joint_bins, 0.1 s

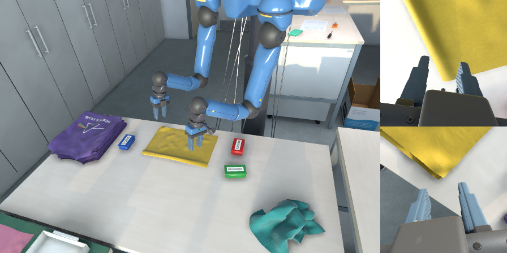R joints -8 8 114 -1 -112 -83, 489 -162 889, 17 0 -99, 98 0 17, 40. L joints -7 8 114 -1 -113 -83, 489 167 889, 16 -1 -99, -99 0 -16, 40. Torso joints 661. Base. Camera 962 898 1713, -41 -66 -63, -81 58 -8

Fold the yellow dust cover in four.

128 128 128 128 128 128 109 128 128 128 128 128 128 108 128 127 134 124
